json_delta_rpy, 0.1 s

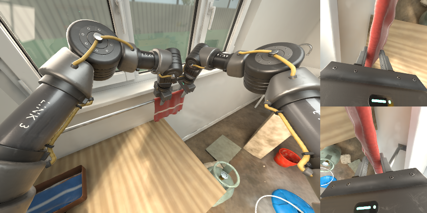R 743 -100 370, 36 15 -92, 77 50 38, 35. L 657 33 369, 35 15 -92, -78 -50 -38, 34. Base. Head 3 39. Camera 137 6 745, 78 4 -63, 5 -100 0

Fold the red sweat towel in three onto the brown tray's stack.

{"right": {"position": {"x": 1.7, "y": 0.5, "z": -2.3}, "grip": 0.30}, "left": {"position": {"x": 0.9, "y": -0.3, "z": -2.6}, "grip": 0.30}}
